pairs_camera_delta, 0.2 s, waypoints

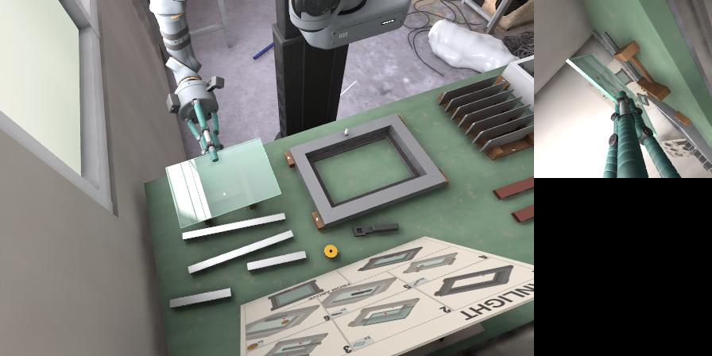R -121 -45 707, 35 87 -35, 2 37 93, 11. Base. Camera 661, -9 -50 -86

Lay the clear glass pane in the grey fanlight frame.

position x=+24 y=-5 z=-23 rotation rx=+3.4 ry=-0.9 rz=+0.2 grip=-11 | base forward=+0 left=+0 turn_left=+0.0
